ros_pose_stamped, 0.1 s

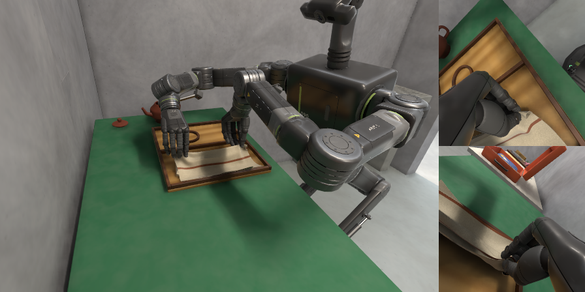R 549 -108 63, 5 27 -96, 18 95 27, 0, tips 15 34 123, 23 46 124, 4 46 125, -12 47 122, -28 49 109. L 352 -83 64, 5 27 -96, 18 94 28, 0, tips 15 -37 123, 20 -48 125, 4 -45 125, -12 -47 122, -28 -49 110. Base. Camera 788 481 466, -46 -73 -51, -86 51 4
right_pose: {position: {x: 0.5486, y: -0.1080, z: 0.0625}, orientation: {x: 0.091, y: 0.986, z: 0.138, w: 0.013}}
right_gripper: {position: 0.0000}
right_thumb: {thumb_x: 0.0148, thumb_y: 0.0339, thumb_z: 0.1232}
right_index: {index_x: 0.0235, index_y: 0.0461, index_z: 0.1243}
right_middle: {middle_x: 0.0037, middle_y: 0.0458, middle_z: 0.1249}
right_ring: {ring_x: -0.0124, ring_y: 0.0467, ring_z: 0.1220}
right_little: {little_x: -0.0280, little_y: 0.0490, little_z: 0.1094}
left_pose: {position: {x: 0.3524, y: -0.0830, z: 0.0638}, orientation: {x: 0.092, y: 0.986, z: 0.139, w: 0.012}}
left_gripper: {position: 0.0000}
left_thumb: {thumb_x: 0.0150, thumb_y: -0.0369, thumb_z: 0.1234}
left_index: {index_x: 0.0196, index_y: -0.0483, index_z: 0.1249}
left_middle: {middle_x: 0.0038, middle_y: -0.0454, middle_z: 0.1248}
left_ring: {ring_x: -0.0123, ring_y: -0.0470, ring_z: 0.1219}
left_little: {little_x: -0.0281, little_y: -0.0489, little_z: 0.1096}
base: {forward: 0.0000, left: 0.0000, turn_left: 0.000}

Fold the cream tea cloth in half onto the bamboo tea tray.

right_pose: {position: {x: 0.5444, y: -0.1324, z: 0.0484}, orientation: {x: 0.091, y: 0.983, z: 0.160, w: 0.016}}
right_thumb: {thumb_x: 0.0166, thumb_y: 0.0507, thumb_z: 0.1173}
right_index: {index_x: 0.0200, index_y: 0.0363, index_z: 0.1202}
right_middle: {middle_x: 0.0045, middle_y: 0.0409, middle_z: 0.1222}
right_ring: {ring_x: -0.0124, ring_y: 0.0474, ring_z: 0.1220}
right_little: {little_x: -0.0277, little_y: 0.0498, little_z: 0.1094}
left_pose: {position: {x: 0.3477, y: -0.1084, z: 0.0498}, orientation: {x: 0.092, y: 0.983, z: 0.158, w: 0.013}}
left_thumb: {thumb_x: 0.0175, thumb_y: -0.0540, thumb_z: 0.1173}
left_index: {index_x: 0.0196, index_y: -0.0368, index_z: 0.1200}
left_middle: {middle_x: 0.0045, middle_y: -0.0419, middle_z: 0.1223}
left_ring: {ring_x: -0.0123, ring_y: -0.0472, ring_z: 0.1218}
left_little: {little_x: -0.0279, little_y: -0.0494, little_z: 0.1095}
base: {forward: 0.0000, left: -0.0001, turn_left: 0.000}
